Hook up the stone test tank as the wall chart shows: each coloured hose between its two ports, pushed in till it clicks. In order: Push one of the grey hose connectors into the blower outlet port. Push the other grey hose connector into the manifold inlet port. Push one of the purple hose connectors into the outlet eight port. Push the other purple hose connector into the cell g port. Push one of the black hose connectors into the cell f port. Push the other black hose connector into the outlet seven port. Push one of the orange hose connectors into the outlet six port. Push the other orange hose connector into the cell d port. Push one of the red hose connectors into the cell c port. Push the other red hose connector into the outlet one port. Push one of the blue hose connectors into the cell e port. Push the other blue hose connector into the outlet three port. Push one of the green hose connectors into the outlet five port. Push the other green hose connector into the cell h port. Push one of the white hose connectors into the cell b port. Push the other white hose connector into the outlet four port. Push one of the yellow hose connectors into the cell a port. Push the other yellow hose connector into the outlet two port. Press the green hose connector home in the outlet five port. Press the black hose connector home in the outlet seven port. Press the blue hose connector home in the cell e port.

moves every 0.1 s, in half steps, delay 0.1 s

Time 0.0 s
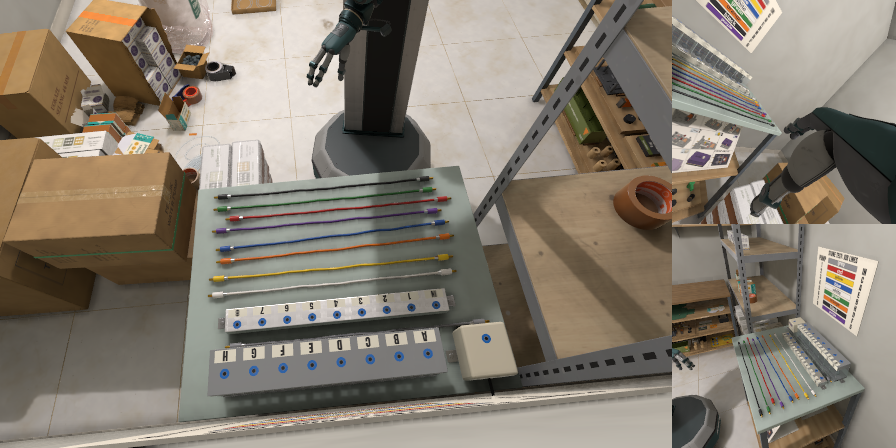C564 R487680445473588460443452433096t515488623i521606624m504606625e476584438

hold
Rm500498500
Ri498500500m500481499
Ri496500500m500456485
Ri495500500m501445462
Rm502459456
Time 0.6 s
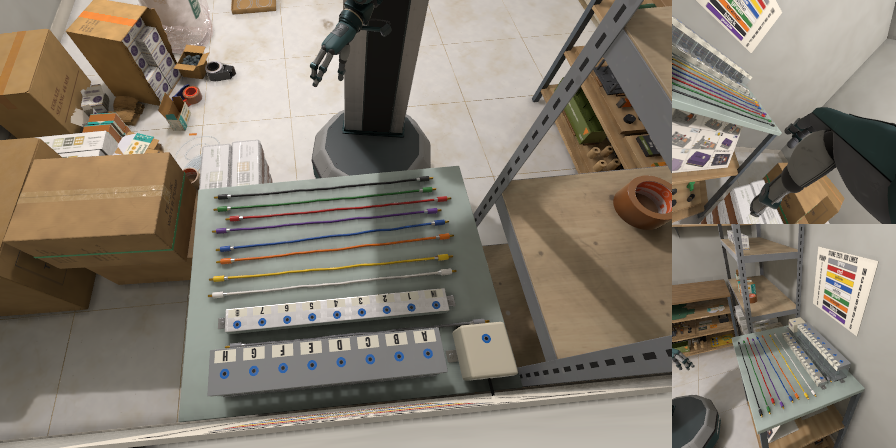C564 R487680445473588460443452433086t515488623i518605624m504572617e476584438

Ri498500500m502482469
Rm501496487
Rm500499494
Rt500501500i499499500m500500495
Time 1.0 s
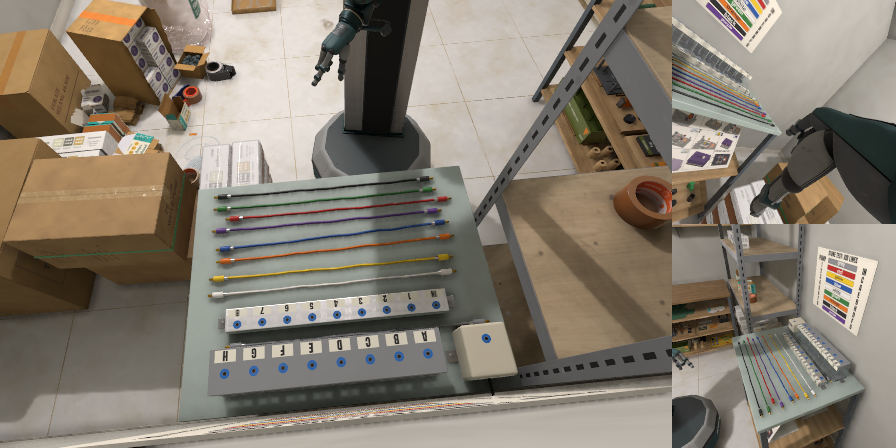C564 R487680445473588460443452433072t515488623i516605624m506544578e476584438

R488490474499502490500t500511501i499489501m500500497
R468472432497506476500t500514501
R459456408495510468500t500514499i500486496
R459442404496512464500t500511493i500487489
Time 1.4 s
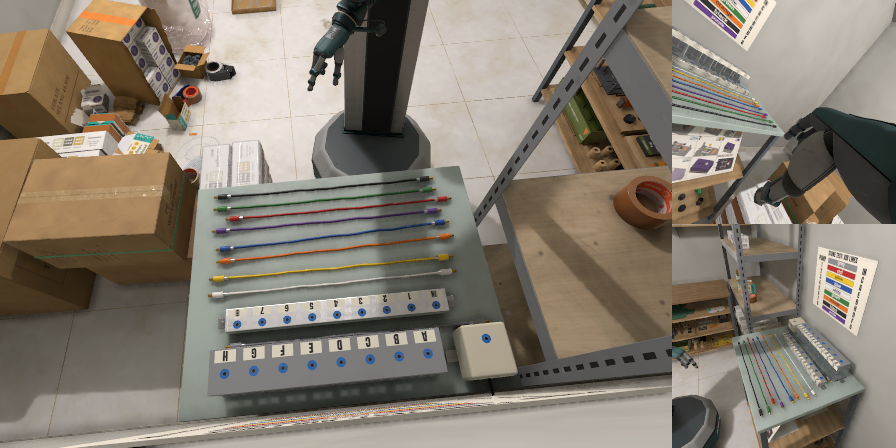C564 R482675433485590459434460437051t515502624i515592624m506543575e476567434

R467430410496512464500t500513485i501486483
R476420417498514463500t500510485i501489487
R483410426498516463500t501511489i502490493
R489404434500516465500t501511495i501490499
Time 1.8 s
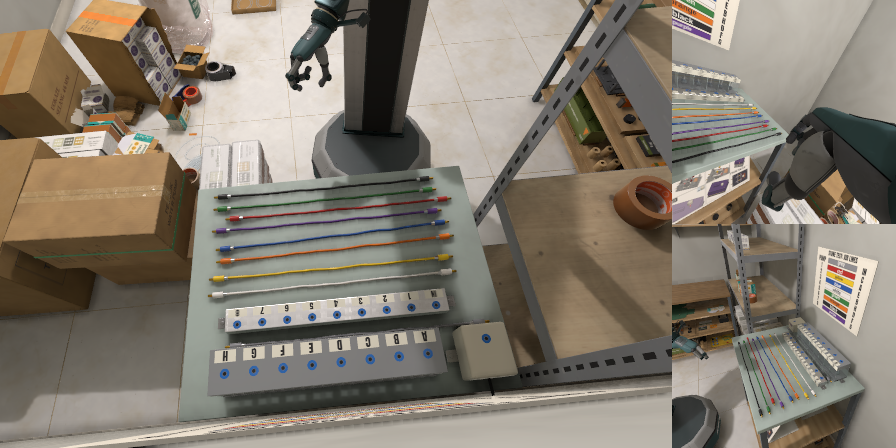C564 R477661416503590457421476444030t516515610i516576608m506543575e480542434

R496398445500518465500t501509498i500495500
R504392455500518465500t501503499i501495500
R511390468501518466500
R519388478503520468500t500499500i500498500
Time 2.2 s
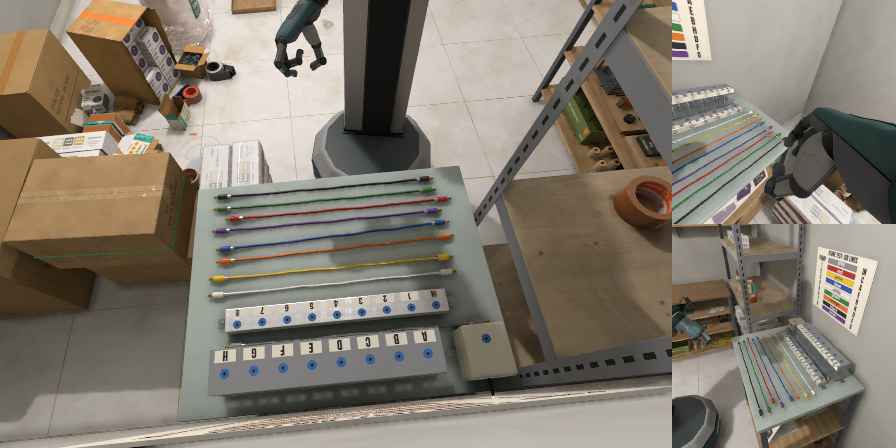C564 R477639405520587455410498456017t517524606i517568608m506543575e491511445

R518416489503514476500t500502500
R509460495501506489500t500503500
Rt500501499i500498499
R499502496t500504499i501495498m500500497
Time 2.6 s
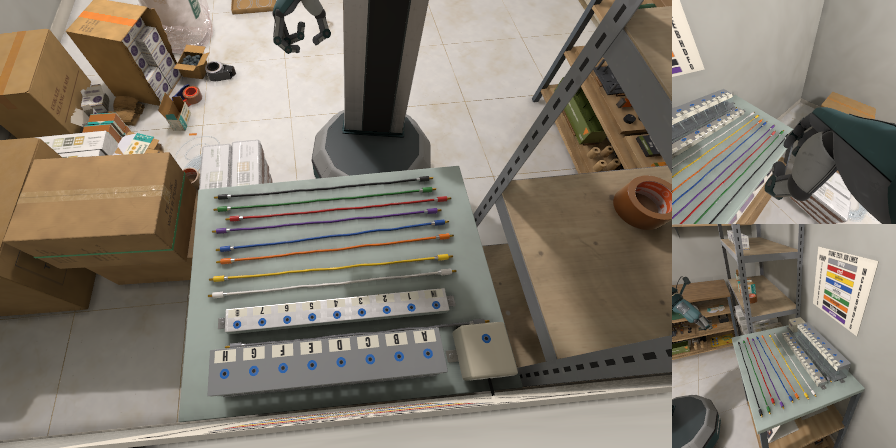C564 R480624403528584454407511464015t517525606i517567608m506543575e501493459

R500502500500500500500t500501500i500498499m500500499
Rt500504499i500497499m500500498
Rt500500501i499503501m500500502
R500500500
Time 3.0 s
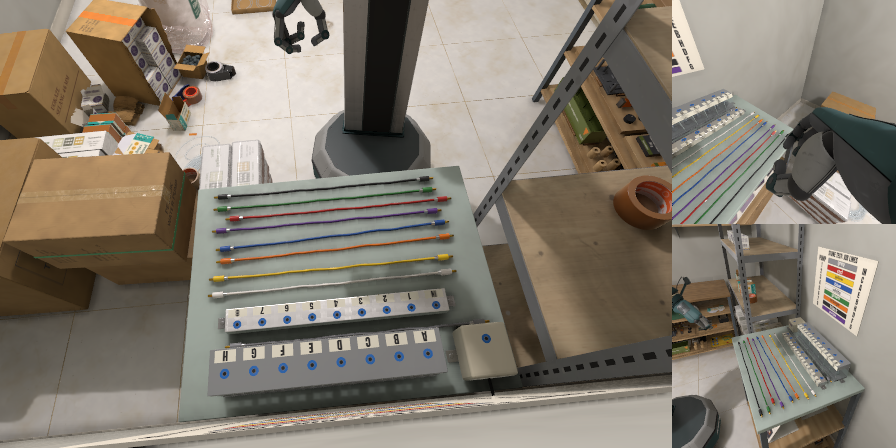C564 R480625403528584454407511464010t517528605i518564607m506543572e501494458

hold
hold
hold
R500508500e500508500
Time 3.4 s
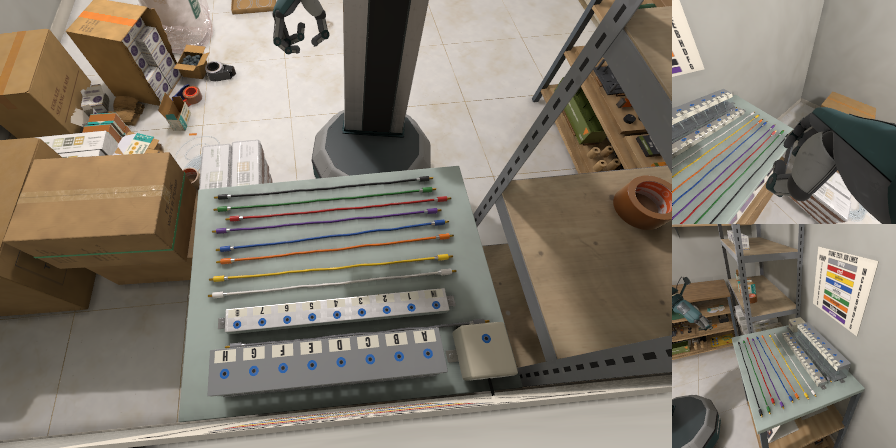C564 R480625403528584454407511464013t517528607i517567608m506543575e501493458

R500520500e500518500
R500530500e501530502
R500540500e499540498
R500552500e496548493
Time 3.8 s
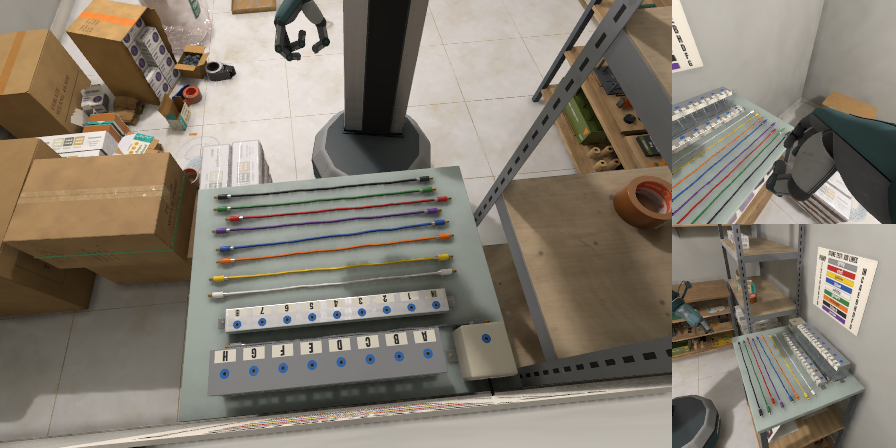C564 R480631403528584454407511464013t517528607i517567608m506543575e501500458

R500554500e495552491
R500548500e499546496
R500542500e500542500
R500542500e501542502
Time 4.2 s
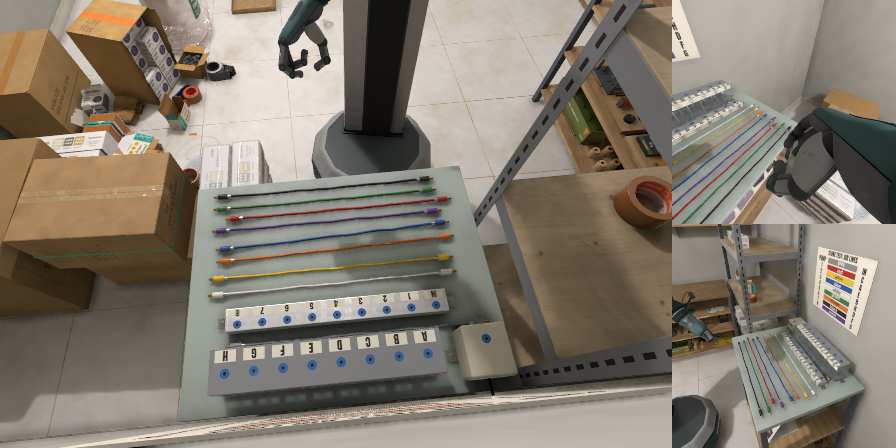C564 R480641403528584454407511464013t517527607i517567608m506543575e501508457

R500542500e501542502
R500542500e501542502
R500542500e501542502
R500544500e500544500
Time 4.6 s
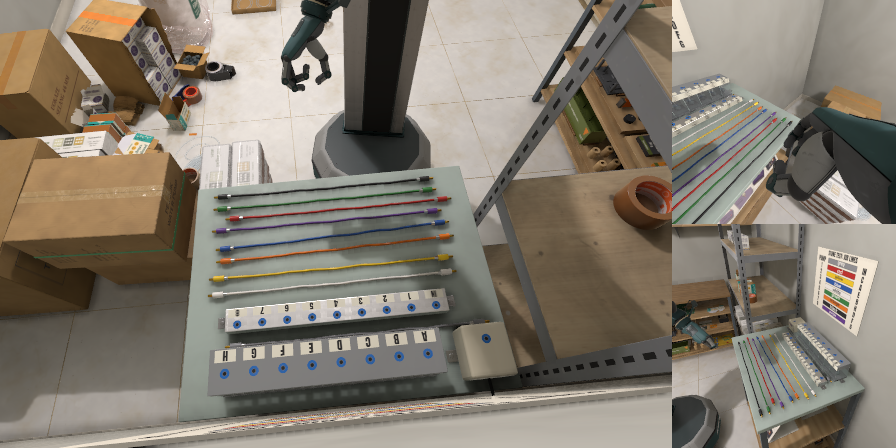C564 R480650403528584454407511464013t517527607i517567608m506543575e501517457

R500544500e500544500
R500544500e500542500
R498542501e500542500
R498540501e501540502
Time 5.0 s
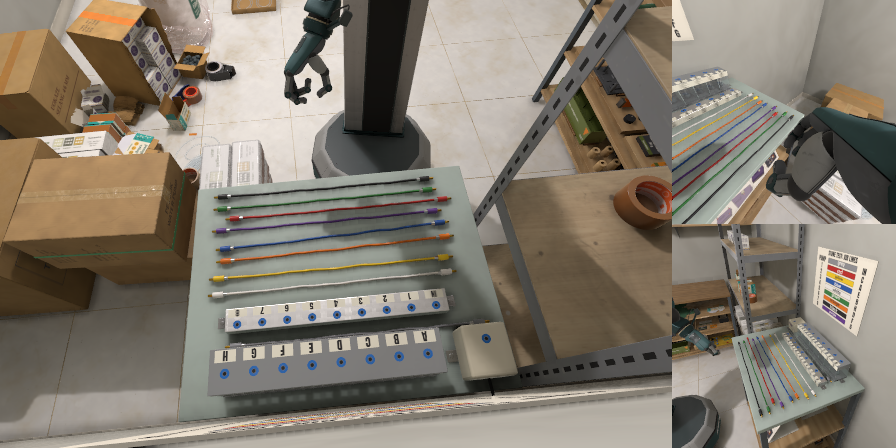C564 R480659403528584454407511464013t517527607i517567608m506543575e501527457

R500536500e504538505
R500530500e508532512
R500520500e505522509
hold
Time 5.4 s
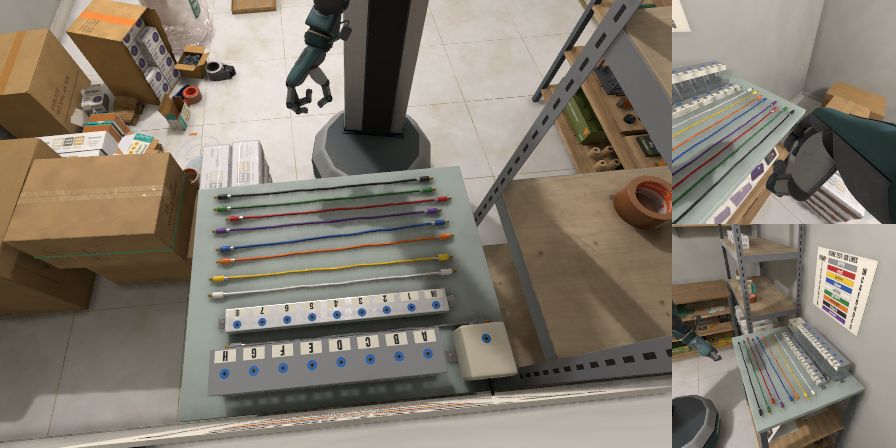C564 R480667403528584454407511464013t517527607i517567608m506543575e501535458

hold
hold
hold
hold
B500500498
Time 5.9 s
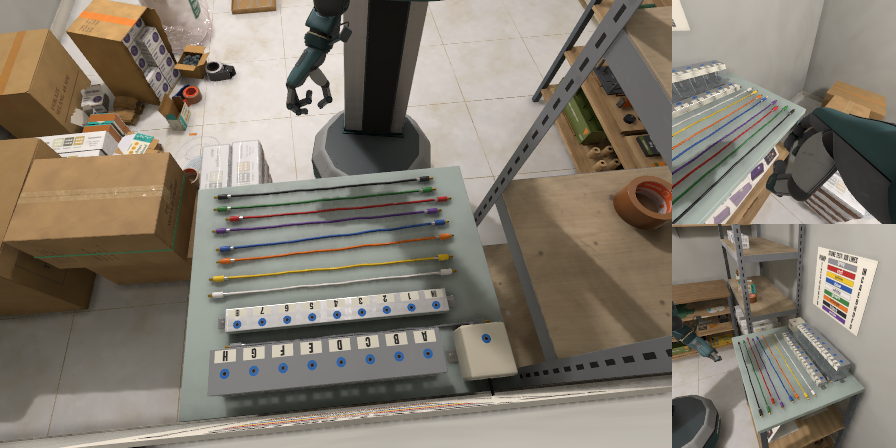C564 R480667403528584454407511464013t517527607i517567608m506543575e502536459

B502500490
B505500475
B508500459
R498502499 B511499445
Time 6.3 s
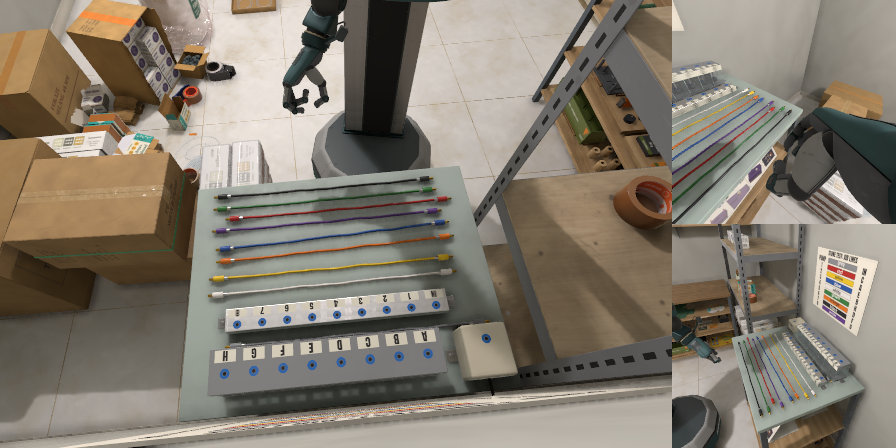C564 R477667404526584453406510467013t517527607i517567608m506543575e499536458

R498500501 B512499436
R498500501 B513499430
B514499428
B514499430
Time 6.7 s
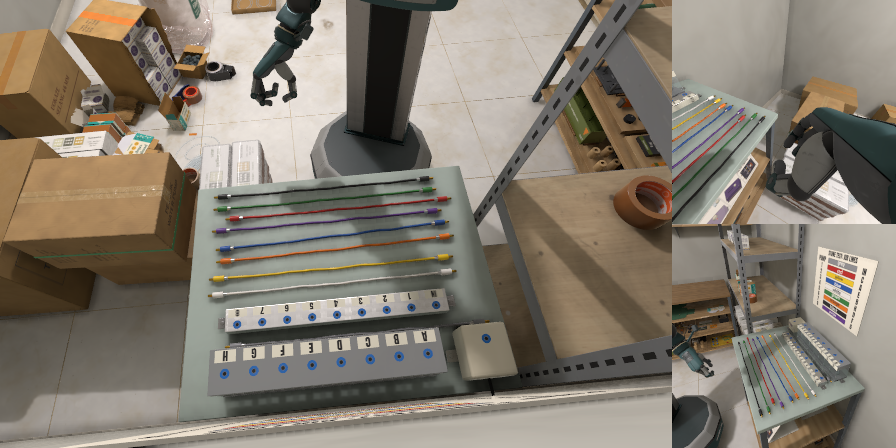C564 R456667410517584449402511484013t517527607i517567608m506543575e488536460

B513499436
B511499445
B508500456
B505500472
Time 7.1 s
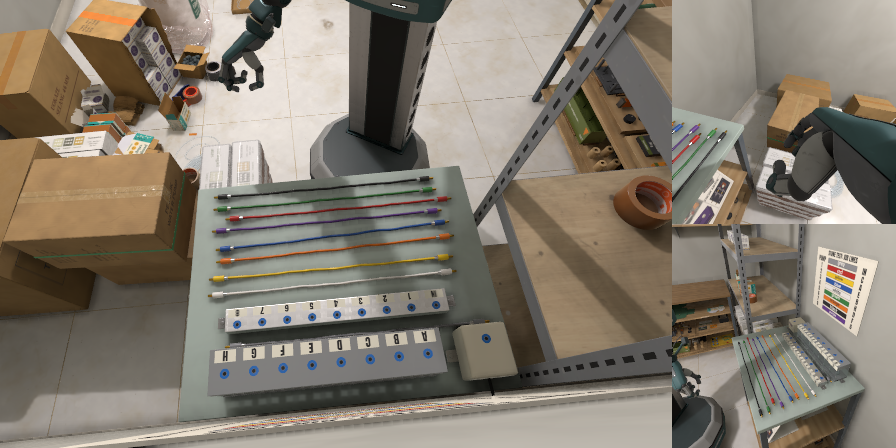C564 R433667422506584446401511505013t517527607i517567608m506543575e475536464

R502500501 B503500487
R502500499 B508500499
B520500506
B535500510
